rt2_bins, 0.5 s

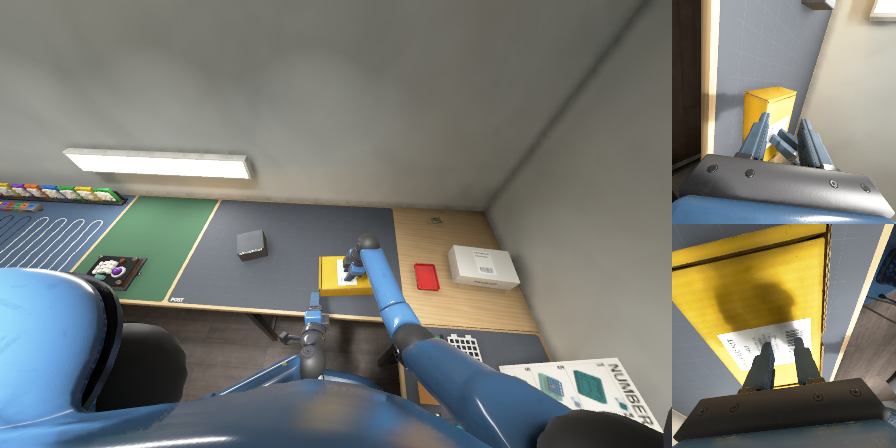R 515 31 87, -5 25 -97, -98 -20 0, 29. L 363 125 157, 85 17 -50, 50 10 86, 40. Base. Camera 104 13 925, 62 10 -78, 16 -99 0

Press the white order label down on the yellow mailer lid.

0 129 118 165 129 127 126 147 128 128 128 128 128 128 146 128 128 128
